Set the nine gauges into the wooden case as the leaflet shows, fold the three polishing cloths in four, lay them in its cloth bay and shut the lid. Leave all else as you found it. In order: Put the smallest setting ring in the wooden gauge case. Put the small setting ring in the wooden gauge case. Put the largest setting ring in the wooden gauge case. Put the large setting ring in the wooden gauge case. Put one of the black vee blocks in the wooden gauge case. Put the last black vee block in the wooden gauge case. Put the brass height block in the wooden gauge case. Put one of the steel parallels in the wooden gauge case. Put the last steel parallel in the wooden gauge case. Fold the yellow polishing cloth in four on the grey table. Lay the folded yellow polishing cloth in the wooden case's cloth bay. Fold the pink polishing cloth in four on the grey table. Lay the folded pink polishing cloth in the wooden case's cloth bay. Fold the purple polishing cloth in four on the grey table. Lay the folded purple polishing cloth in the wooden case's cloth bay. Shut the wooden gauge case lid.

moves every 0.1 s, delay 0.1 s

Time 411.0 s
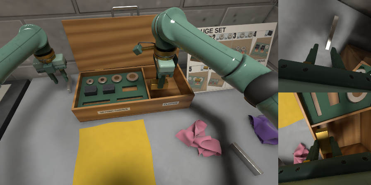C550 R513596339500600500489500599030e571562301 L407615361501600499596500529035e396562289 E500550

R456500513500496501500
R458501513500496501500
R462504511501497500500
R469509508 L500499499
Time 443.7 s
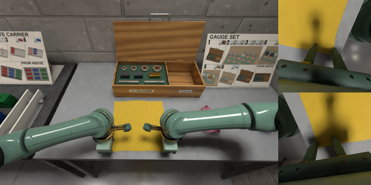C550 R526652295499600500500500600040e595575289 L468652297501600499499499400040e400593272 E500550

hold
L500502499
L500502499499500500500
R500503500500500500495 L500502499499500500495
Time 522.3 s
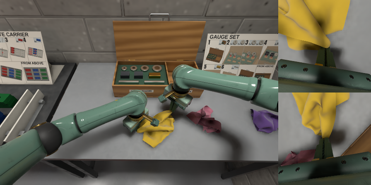C550 R538637333500600500430500572002e597566292 L496652317500600500432500426002e431596284 E500550

R498491496500510500500 L490481503500490500500
R498491496500511500500 L491479503500490500500
R498491496500511500500 L491478505499491500500
R497489496499511500500 L490478505499491500500
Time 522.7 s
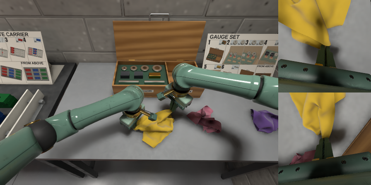C550 R537634331500600501442499581002e598564292 L492644319500600501443501418002e427592286 E500550

R496486496499511500500 L488475507500489501500
R495483497500512500500 L487473508500488501500e490488508
R494481498500513500500 L486471509500488500500
R494479498500513500500 L485472509499488500500
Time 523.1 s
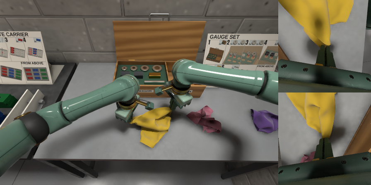C550 R535628330500600500456500590002e598559294 L487633322500600500457500410002e422587290 E500550

R494479498499513500500 L485471510499488500500
R494479498499513500500 L485470510500488500500
R493478499500514500500 L486470510500488500500
R493477500500513500500 L487471510500489501500
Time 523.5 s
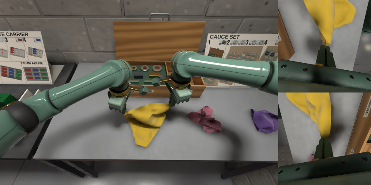C550 R533619329500600500475500597002e597553296 L481621326500600500473500404002e416578294 E500550

R494476502500509500500 L488472510500491501500
R495475504500506500500 L490472510499494500500
R496474505500505500500 L491473510499495500500
R495474506499505500500 L492474509500495500500e496482506
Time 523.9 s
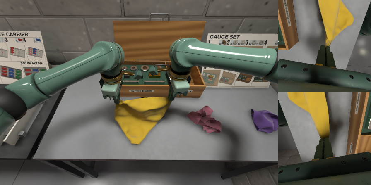C550 R531609331500600500487500599002e595546297 L476609331500600500485500401002e413568298 E500550

R495474507499505500500 L492474509500495500500e496483505
R495474507500505500500 L492474509500495500500
R496473506500505500500 L492474509500495500500
R496473506500504500500 L493473509500495500500
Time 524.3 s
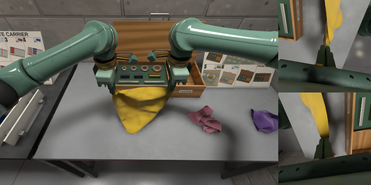C550 R529598334500600500495500600002e593539299 L473598334500600500492500400002e411560300 E500550

R495473506500504500500 L493474509500496500500
R495475506500504500500 L493476509500496500500
R497484504500503501500 L495484505
L498494501
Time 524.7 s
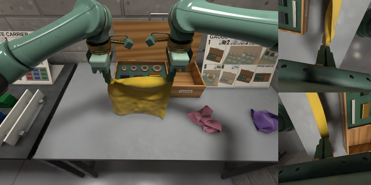C550 R527588336500600500500500600002e590533300 L470588338500600500498500400002e410552301 E500550

hold
hold
hold
hold
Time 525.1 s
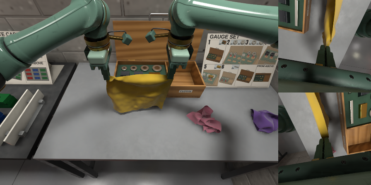C550 R527587337499600500501500600002e590533300 L470588338500600500498500400002e410552301 E500550

hold
hold
hold
hold
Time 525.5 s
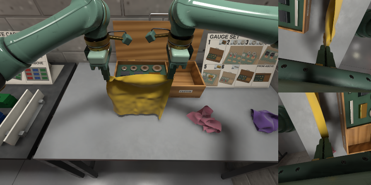C550 R527587337499600500501500600002e590533300 L470588338500600500498500400002e410552301 E500550

hold
hold
hold
hold
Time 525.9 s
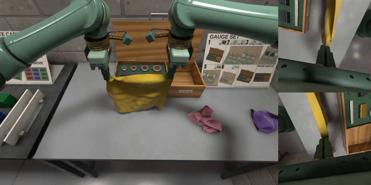C550 R527587337499600500501500600002e590533300 L470588338500600500498500400002e410552301 E500550

hold
hold
hold
hold
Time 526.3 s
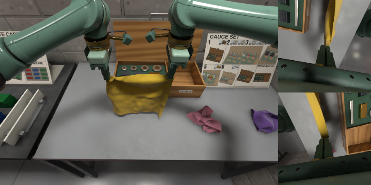C550 R527587337499600500501500600002e590533300 L470588338500600500498500400002e410552301 E500550

hold
hold
hold
hold
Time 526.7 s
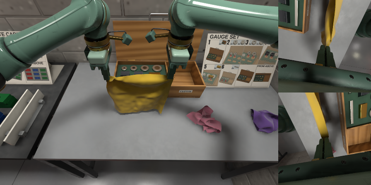C550 R527587337499600500501500600002e590533300 L470588338500600500498500400002e410552301 E500550

hold
hold
hold
hold
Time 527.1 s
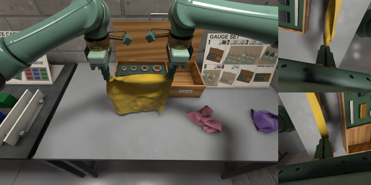C550 R527587337499600500501500600002e590533300 L470588338500600500498500400002e410552301 E500550

hold
hold
hold
hold
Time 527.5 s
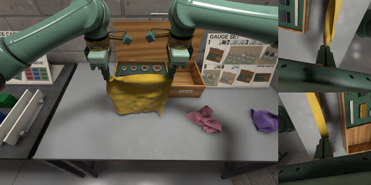C550 R527587337499600500501500600002e590533300 L470588338500600500498500400002e410552301 E500550

hold
hold
hold
hold
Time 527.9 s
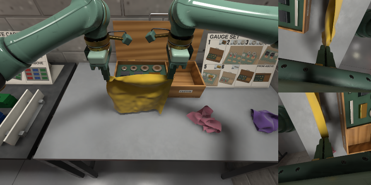C550 R527587337499600500501500600002e590533300 L470588338500600500498500400002e410552301 E500550

hold
hold
hold
hold
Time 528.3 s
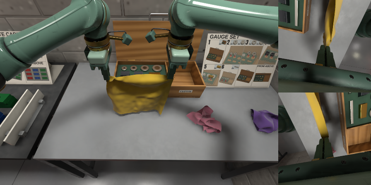C550 R527587337499600500501500600002e590533300 L470588338500600500498500400002e410552301 E500550

hold
hold
hold
hold
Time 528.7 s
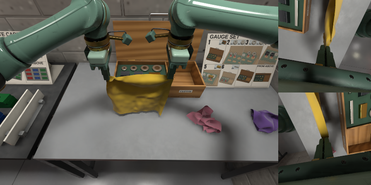C550 R527587337499600500501500600002e590533300 L470588338500600500498500400002e410552301 E500550

hold
hold
hold
hold
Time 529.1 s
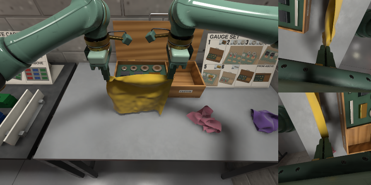C550 R527587337499600500501500600002e590533300 L470588338500600500498500400002e410552301 E500550

hold
hold
R501502509 L499502509
R501504518 L499504519
R502506523 L500506524e516508504
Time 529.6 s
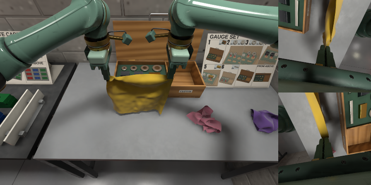C550 R527588340499600500501500600002e589534301 L470588342500600500498500400002e412552302 E500550

R502507523 L500506524e517508504
R502507520 L500506521e515507503
R501507517 L499506517
R501508510 L499507511
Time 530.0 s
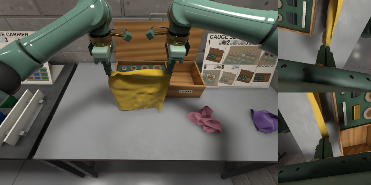C550 R528592349499600499501501600002e584537303 L469592351500600499498499400002e418556303 E500550

R500508503 L500508503
R500508494 L500508493
R500508486 L500508486
R500507481 L500507481
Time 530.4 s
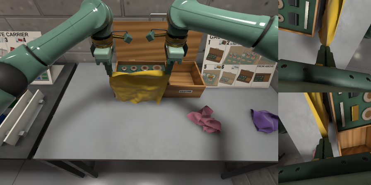C550 R528595349499600500501500600002e585539302 L469595351500600500498500400002e417558302 E500550

R500507479 L500507479
R500507478500500499500 L500507478
R500507478 L499507478
R499506478 L500506478
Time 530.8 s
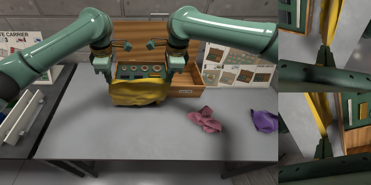C550 R528598340500600500501500600002e590540300 L470598342500600500498500400002e412560300 E500550

R500506478 L500506478e490506495
R500507478 L500507477e491507494
R500508478 L499508477e491507494
R499509477 L500509476e491506494
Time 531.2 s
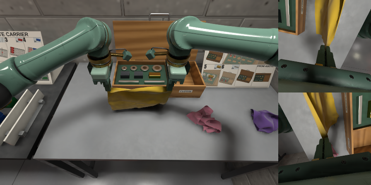C550 R528601331500600500501500600002e594541299 L469601333500600501498501400002e407563297 E500550

R500511476 L500511476e491507493
R500511476 L500511477e492507493
R500512476 L500512476e492508493
R499513475 L500512475e493509493
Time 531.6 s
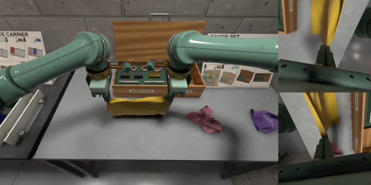C550 R528605321500600500501500600002e597543297 L469606323500600500498500400002e403566294 E500550

R499512476 L499511476e493508492
R500512476 L499512475e494508492
R500512476 L500512475e495509493
R500513477 L500512476e495509493
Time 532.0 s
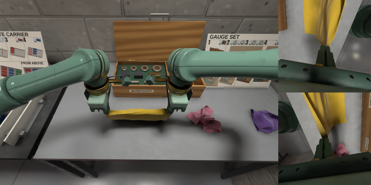C550 R527611310500600500501500600002e599546296 L469611312500600501498501400002e401570291 E500550

R500513478 L500512477e496509493
R500512478 L500512479e496508493
R499511479 L500512479e497509493
R499512480 L500511480e497509492
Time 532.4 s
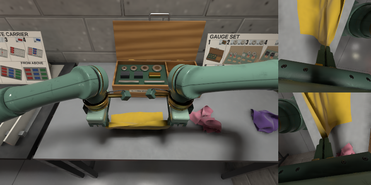C550 R527616302499600500501500600002e599550295 L469616304500600500498500400002e399573288 E500550

R500512481 L499511481e498509492
R500512482 L500511482
R500512481 L500512481
R500511481 L500511481
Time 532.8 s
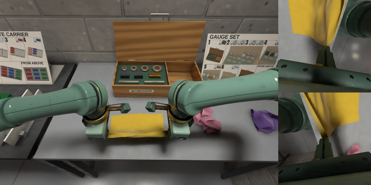C550 R527621294499600500501500600002e599554294 L469621296500600500498500400002e398578285 E500550

R500511482 L500511481
R500512481500500499500 L500511481
R500511482 L500510483
R500507489 L499507488
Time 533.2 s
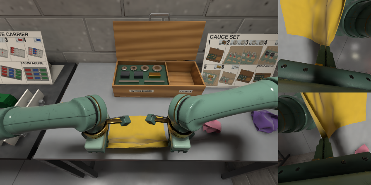C550 R527626286500600500501500600002e598557294 L469626289500600500498500400002e397581281 E500550

R500502496
hold
hold
hold
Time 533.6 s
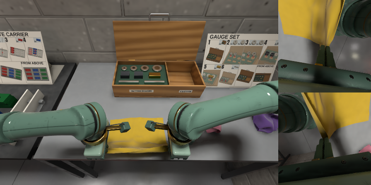C550 R527627284500600500501500600002e598558294 L469627287500600500498500400002e397582281 E500550

hold
R498500509 L498501508
R495501519 L496502517
R494501524 L495502521e498501498
R494501524 L495501521e499502498
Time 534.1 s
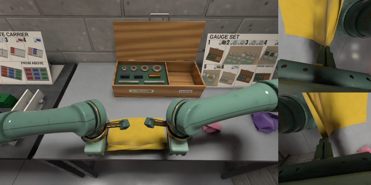C550 R526627290500600500501500600002e597558295 L468628291500600500498500400002e396581281 E500550

R495502523 L496502519
R496502522 L496503519
R497504520 L497505519
R498506519 L498506518
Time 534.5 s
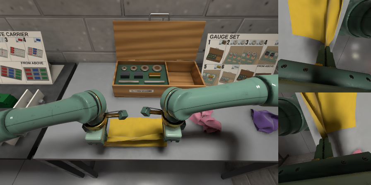C550 R524628299500600500501500600002e595558296 L466629299500600500498500400002e396582280 E500550

R499508518 L500507517
R501508517 L500508516
R501508516 L500508516
R500509515 L500509516
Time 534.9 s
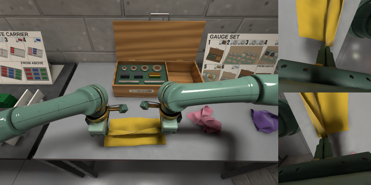C550 R524632307500600500501500600002e593560296 L465632307500600500498500400002e398583281 E500550

R500510514 L500510515
R501510513 L500510513
R501510512 L500510512
R500511511 L501511511
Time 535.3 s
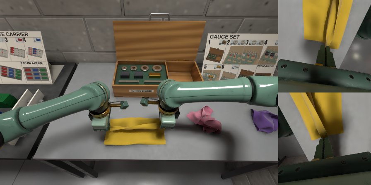C550 R524636313500600500501500600002e592562296 L466636313500600500498500400002e401585281 E500550

R500511510 L500511510
R500511510 L500511510
R500511508 L500511508
R500512507 L500512507
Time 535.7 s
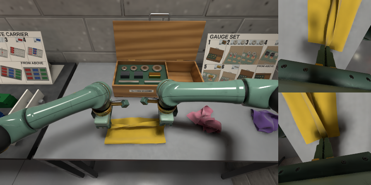C550 R524641317500600500501500600002e590565296 L466641317500600500498500400002e403587281 E500550

R501511506 L500511506e506508496
R501511505 L500511505
R501512504 L500512504
R500511504 L500511504
